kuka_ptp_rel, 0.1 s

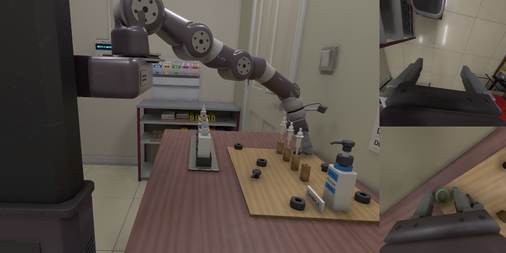R joints 63 110 -13 18 -26 51 -114, 272 -776 26, -18 -38 -91, -90 43 0, 48. L joints 9 23 14 103 0 40 -9, 442 245 273, 0 0 -100, 0 100 0, 94. Torso joints 844. Base. Camera -554 -312 310, 97 -2 -25, -1 -100 4

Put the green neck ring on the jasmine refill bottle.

R: PTP_REL {A1 -0.03, A2 -0.22, A3 0.06, A4 0.33, A5 -0.07, A6 -0.12, A7 0.11}
R: GRIP(28.5)
